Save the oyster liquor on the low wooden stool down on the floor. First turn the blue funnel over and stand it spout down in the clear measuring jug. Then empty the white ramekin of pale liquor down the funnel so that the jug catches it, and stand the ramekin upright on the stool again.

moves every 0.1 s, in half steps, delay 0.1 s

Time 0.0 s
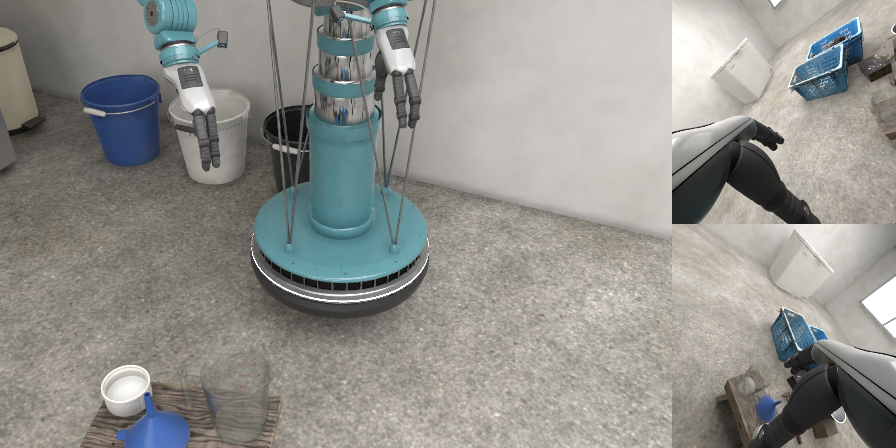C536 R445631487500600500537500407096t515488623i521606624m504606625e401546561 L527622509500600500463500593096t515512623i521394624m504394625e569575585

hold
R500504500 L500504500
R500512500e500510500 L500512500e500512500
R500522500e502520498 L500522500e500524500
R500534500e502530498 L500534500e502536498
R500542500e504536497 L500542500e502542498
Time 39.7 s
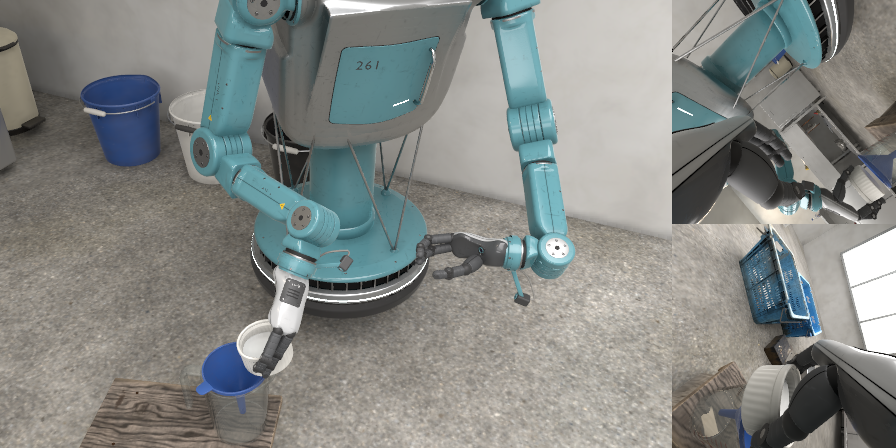C536 R474695431458591502496500400082t515497624i521595627m505592626e447646509 L545680467415503448552504415034t515478625i521429625m505428625e600640531

R500496500498500492500
R498492498497500484500
R493488497498500478500
R493486495497502472500
R491484496495502466500
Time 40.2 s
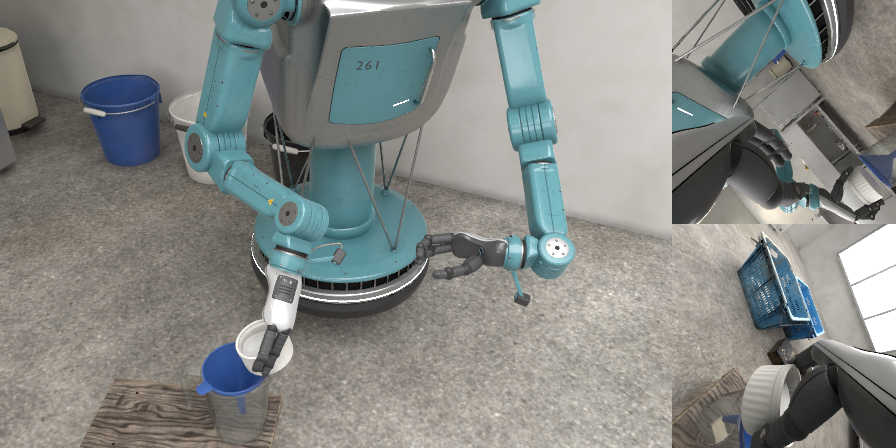C536 R474694430472596500495499400082t515497624i521595627m505592626e443644512 L545680467415503448552504415034t515478625i521429625m505428625e600640531

R489484496495500464500e454482517
R485486497497500464500
R482488500499500464500
R482490502499500464500t502531501
R482492502497500464500
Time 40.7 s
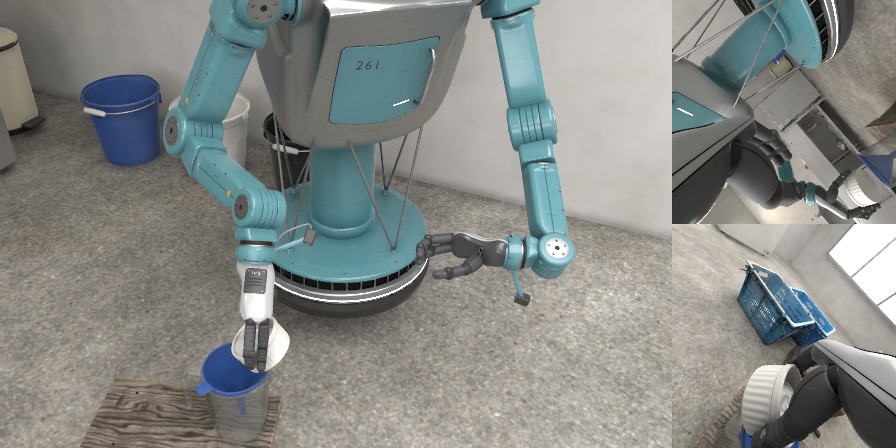C536 R471691430504600498495499400082t515497624i521595627m505592626e431639517 L545680467415503448552504415034t515478625i521429625m505428625e600640530

R484494501497500462500
R486496501498500462500
R486498501499500464500
R484498501499500464500
R484500501499500464500
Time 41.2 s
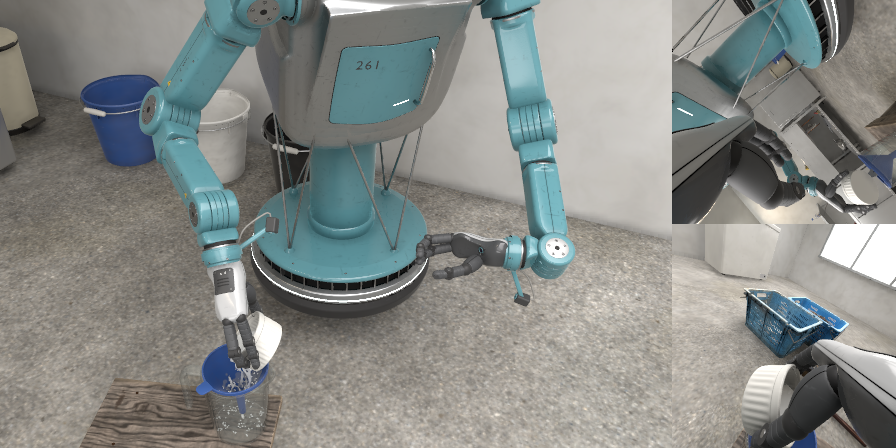C536 R468690430541591497494499400082t515497624i521595627m505592626e420632520 L545680467415503448552504415034t515478625i521429625m505428625e600640530

R484500501499500464500
R486502503498500462500
R488504502497500462500e434430444
R496504499498500468500e434412405
R489506498499502476500e450408383
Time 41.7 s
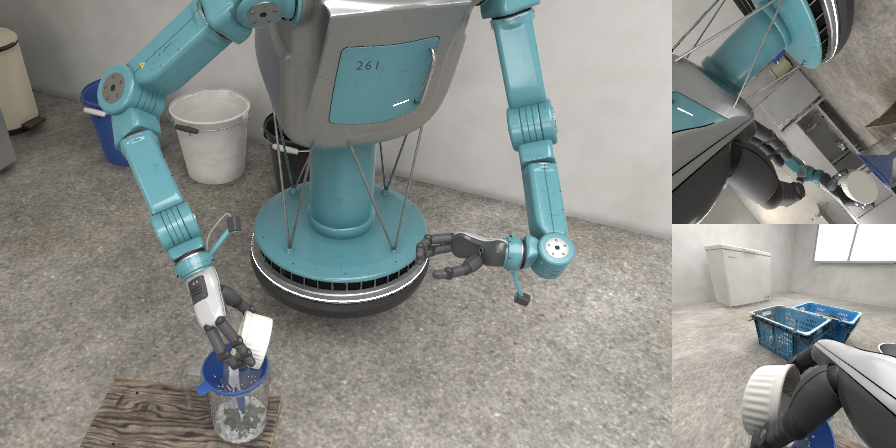C536 R467690430567574496495499400082t515497624i521595627m504592626e405616508 L545680467415503448552504415034t515478625i521429625m505428625e600640531

R482504500500502478500
R471506498499504476500 L500500500
R474506501498502470500
R480506504499498464500
R484502503498498462500t503531500i498488501m500491500
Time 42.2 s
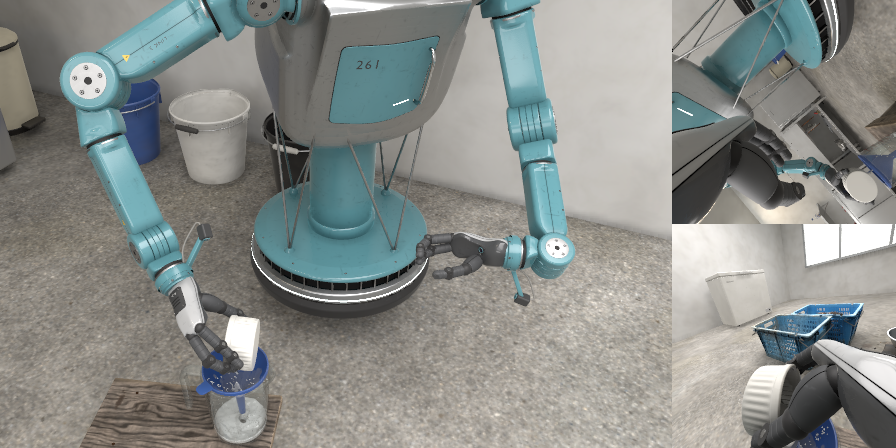C536 R462691429582557494493499400082t515497624i521595627m504592626e404606489 L545680467415503448552504415034t515478625i521429625m505428625e600640530

R484500503499500464500
R484502503500500467500
R488502502500500471500
R492500502500500478500
R494500501500500488500
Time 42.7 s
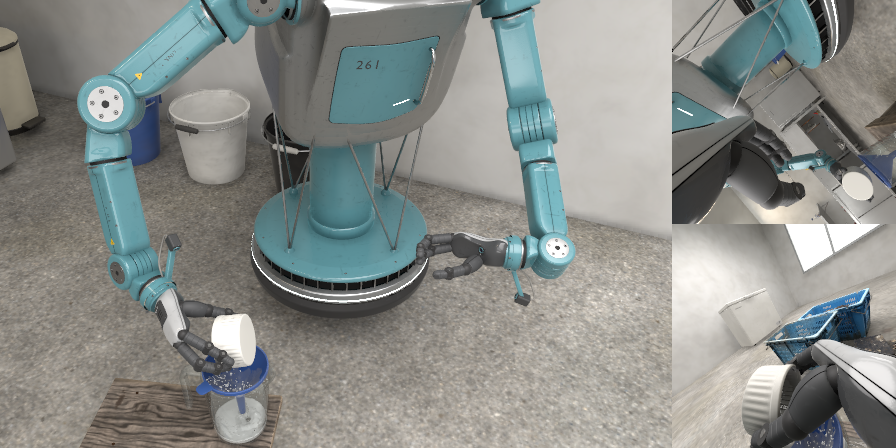C536 R459691430595532494494501400082t515497624i520595627m504592626e409615489 L545680467415503448552504415034t515478625i521429625m505428625e600640530

hold
hold
hold
hold
hold
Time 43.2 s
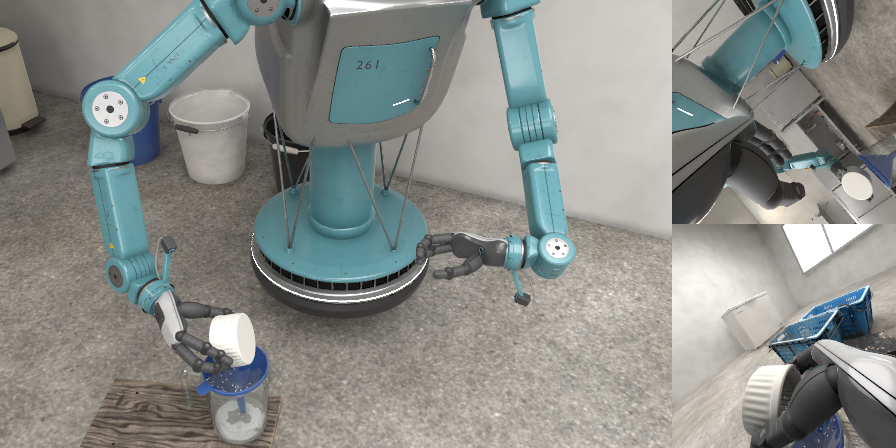C536 R458691430595531494494501400082t515497624i520595627m504592626e410615489 L545680467415503448552504415034t515478625i521429625m505428625e600640530

hold
R500498500500500498500
hold
Re498506513
R502500500501500504500
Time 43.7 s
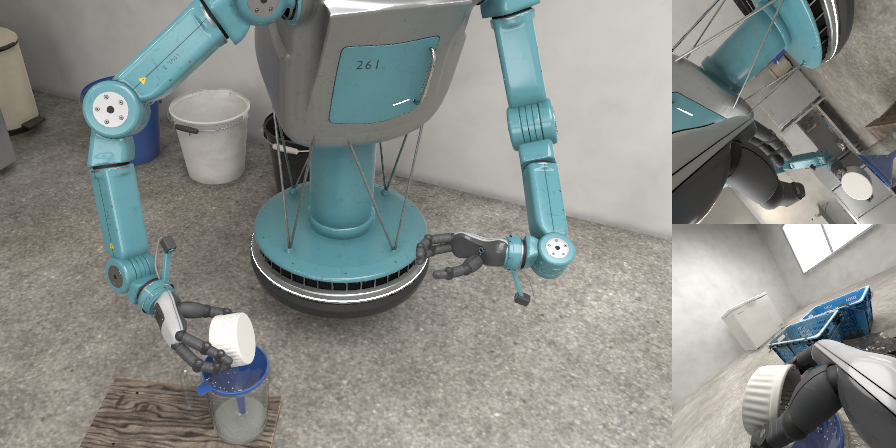C536 R458690430595531494494501400082t515497624i520595627m504592626e410616489 L545680467415503448552504415034t515478625i521429625m505428625e600640530

R504500499500500510500
R508494498500500518500
R512494500501502526500
R516494501502500532500t501530501i500488501
R518494498503500536500
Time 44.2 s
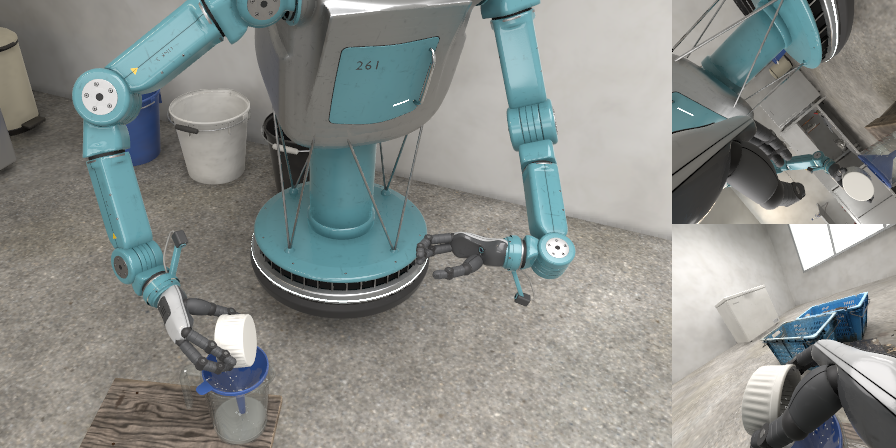C536 R461690430588548494493500400082t515497624i520595627m504592626e405610491 L545680467415503448552504415034t515478625i521429625m505428625e600640531

R516492499502500538500
R513494502502500538500
R505496503502498538500e491512559
R493496505502498538500
R475496507502500538500e522560612
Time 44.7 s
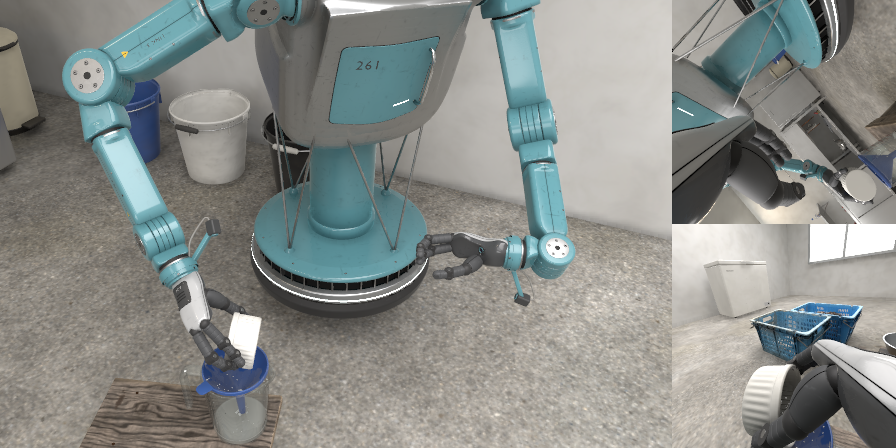C536 R462691431566575496494500400082t514497624i521595627m504592626e402609503 L545680467415503448552504415034t515478625i521429625m505428625e600640530

R465496507502500538500e532560600
R457498509500500541500e531544573
R451500508500502541500
R447500510502502538500
R445504513502500538500
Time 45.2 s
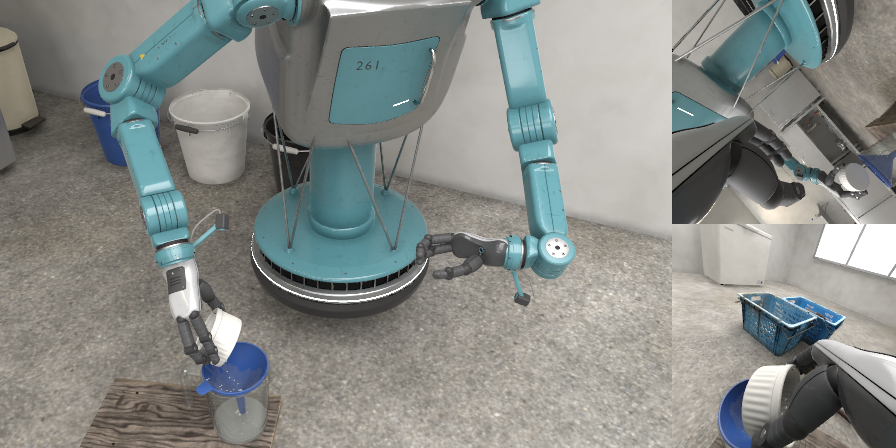C536 R448691434532595497494499400082t514497624i521595627m504592626e408619521 L545680467415503448552504415034t515478625i521429625m505428625e600640531

R443504511502500540500
R443504511502500540500
R443504513502500538500
R444504515502500538500
R445504513502500538500
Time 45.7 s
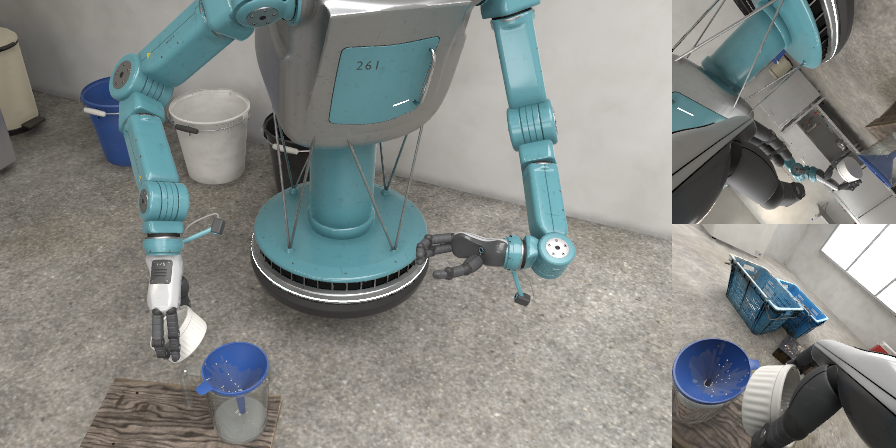C536 R433693437500600498494498400082t514497624i521595627m504592626e410621527 L545680467415503448552504415034t515478625i521429625m505428625e600640531

R445506513502500538500
R443510513502500540500
R442518514502500540500
R443530513502500538500t503530501
R443548513503500538500
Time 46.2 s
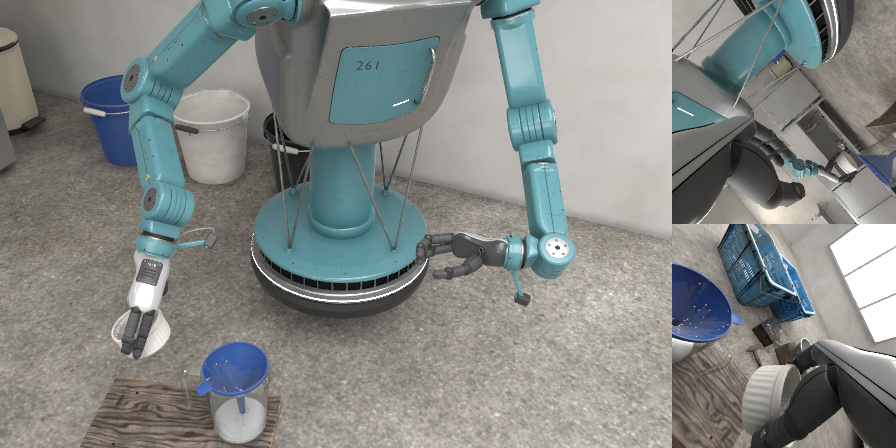C536 R415698440462593499495497400082t516497624i521595627m504592626e414625530 L545680467415503448552504415034t515478625i521429625m505428625e600640531

R447568512503500536500e540538494
R457588511502500530500e552548486
R469600508500500522500e560552476
R484606503500500512500e566552464
R494602501499500506500t500530500e565546457
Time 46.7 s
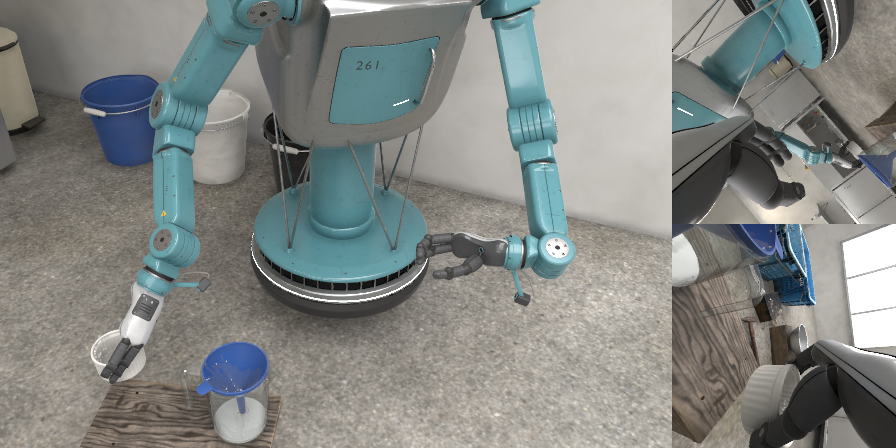C536 R405722442444583500496497400082t517497624i521595627m504592626e428637525 L545680467415503448552504415034t515478625i521429625m505428625e600640530

R500590502
R502572502
R502550500
R500536500
R500528500
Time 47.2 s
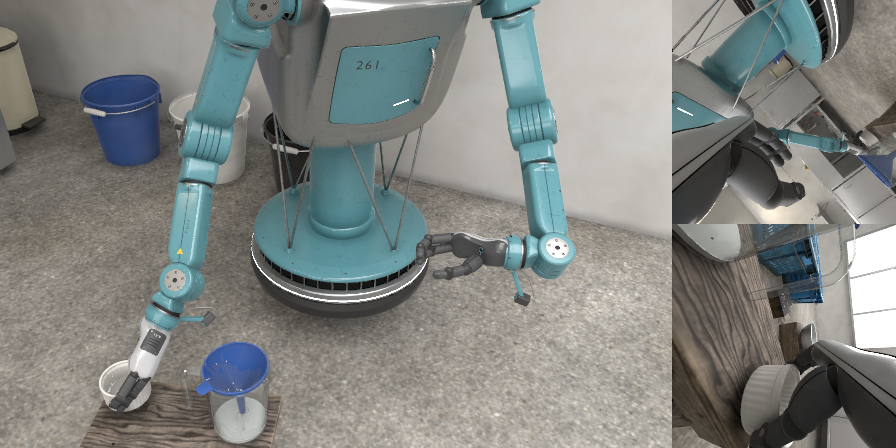C536 R405737442443582500496497400082t516497624i521595627m504592626e440643514 L545680467415503448552504415034t515478625i521429625m505428625e600640530

R500522500
R500510500t499531500i499489501
hold
hold
Rt502526501i499493501m501492500
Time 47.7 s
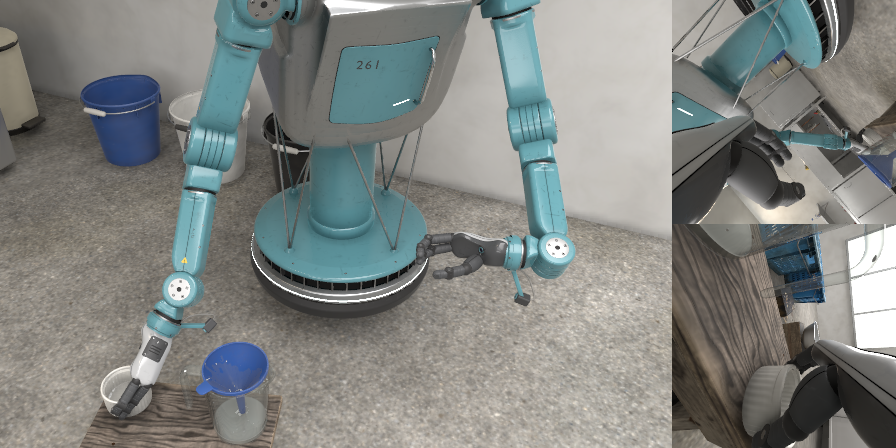C536 R405740442443582500496497400082t514496624i521595627m504592626e442644511 L545680467415503448552504415034t515478625i521429625m505428625e600640530

Rt501511501i500496501m500497500
Rt500499500i500501500m500501500
Rt500499500m500501500
Rt500499500i500502499m500502500
Rt500499500i500503499m500502500
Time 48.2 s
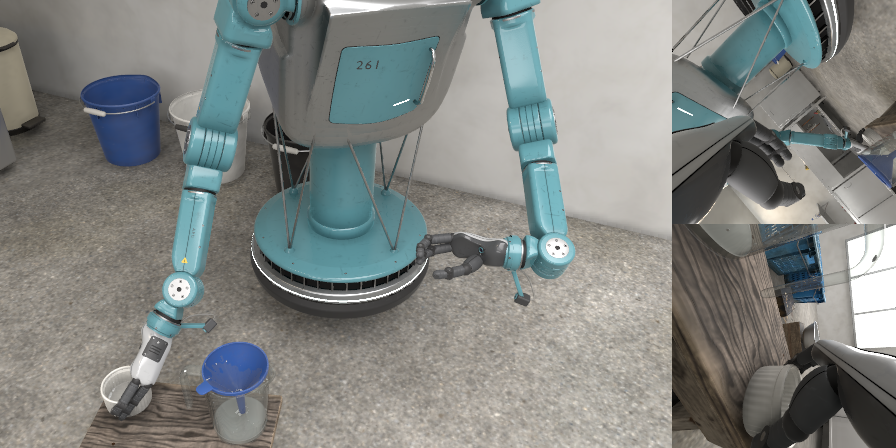C536 R405740442444583500496497400087t513493624i521597627m504594626e442644511 L545680467415503448552504415034t515478625i521429625m505428625e600640530

Rt500496500i500506498m500505500
R500502500t501490497i500517492m500514498
Rt502488496i500523488m500515497
R500500500i500516491
Rt501497499i500506497m500505498
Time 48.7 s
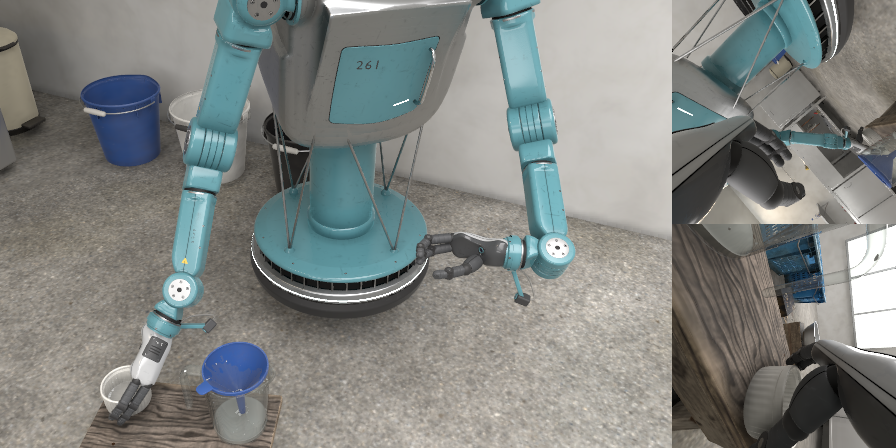C536 R405740442443582500496497400096t515481620i521617617m504610623e442644511 L545680467415503448552504415034t515478625i521429625m505428625e600640530

Rt500501500i500498502m500502499
R500498500i500495503
R500484500i500495503
R500466500i500496502
R500444500
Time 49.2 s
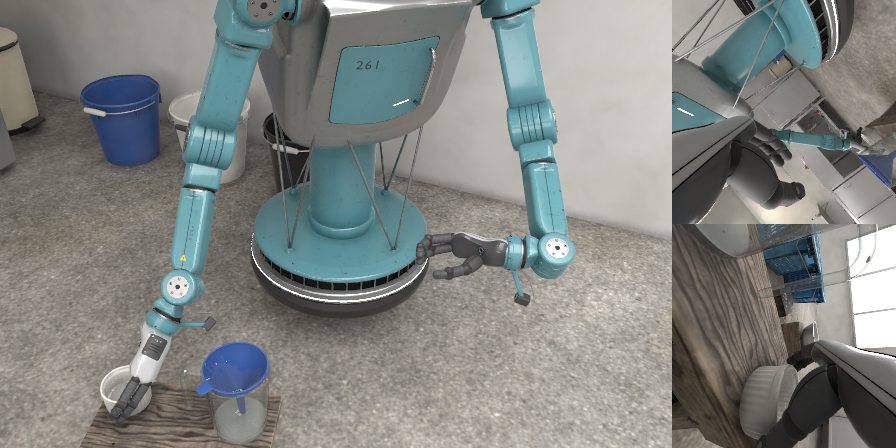C536 R405737442444583500496497400096t515482620i521612621m504611623e440643515 L545680467415503448552504415034t515478625i521429625m505428625e600640530

R503426504
R513412514
R521404522
R526406528
R526414529e466462556
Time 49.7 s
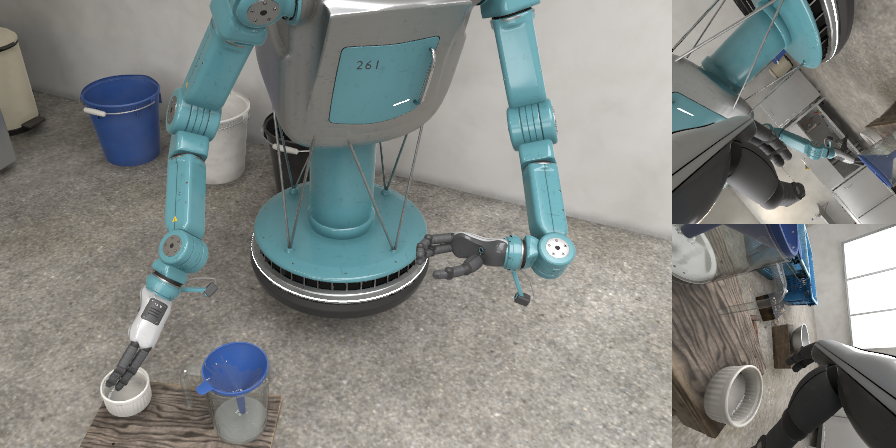C536 R410712447444583500496497400096t515483620i521611621m504611623e430636532 L545680467415503448552504415034t515478625i521429625m505428625e600640530

R522430526
R516448519
R510470510
hold
hold
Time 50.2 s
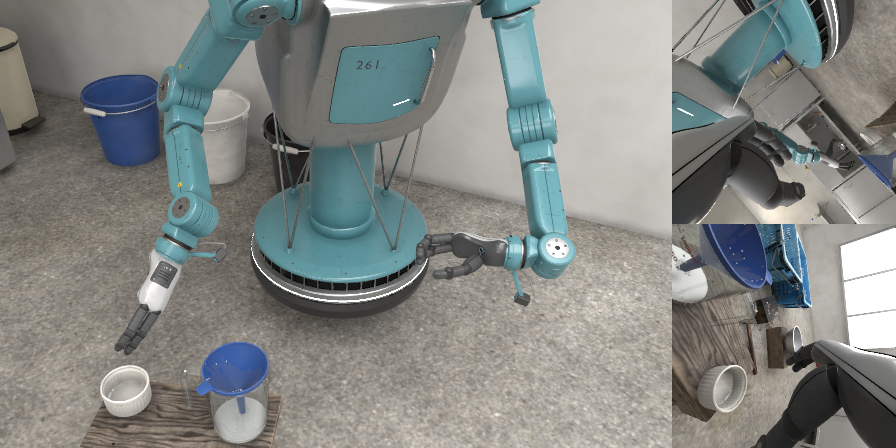C536 R413702451444583500496497400096t515483620i521611621m504611623e426630539 L545680467415503448552504415034t515478625i521429625m505428625e600640530

hold
hold
hold
hold
hold
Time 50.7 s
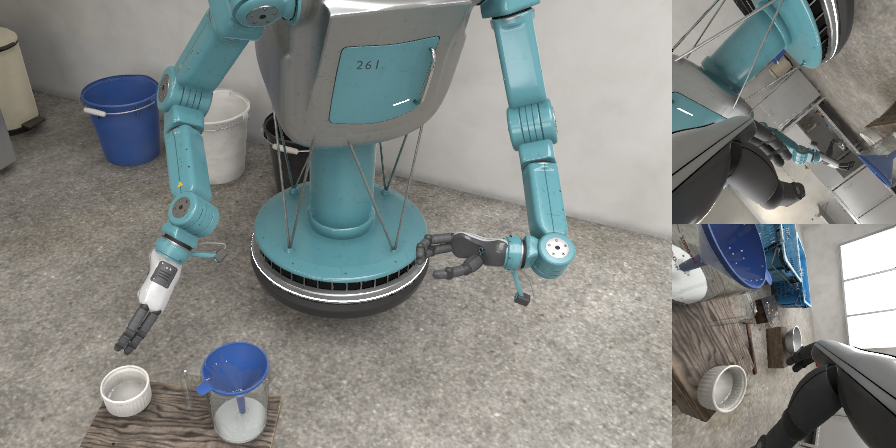C536 R413703451444583500496497400096t515483620i521611621m504611623e426631539 L545680467415503448552504415034t515478625i521429625m505428625e600640530

hold
hold
hold
hold
hold
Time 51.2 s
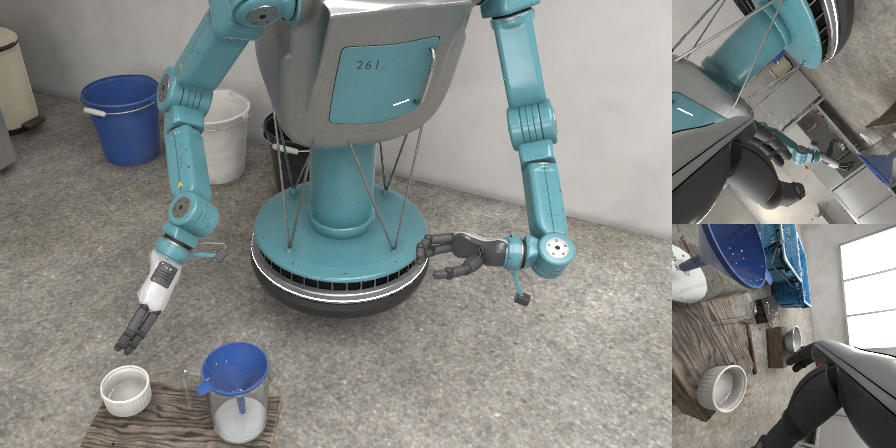C536 R413703451444583500496497400096t515483620i521611621m504611623e426631539 L545680467415503448552504415034t515478625i521429625m505428625e600640530

hold
hold
hold
hold
hold
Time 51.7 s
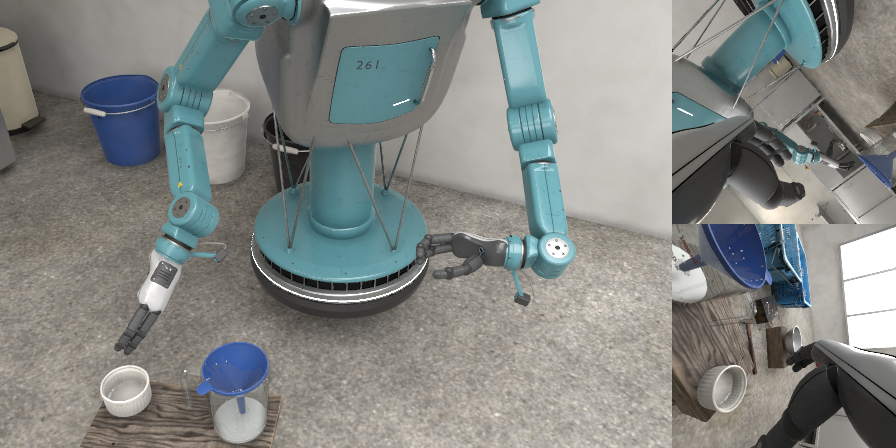C536 R413703451444583500496497400096t515483620i521611621m504611623e426631539 L545680467415503448552504415034t515478625i521429625m505428625e600640530

done
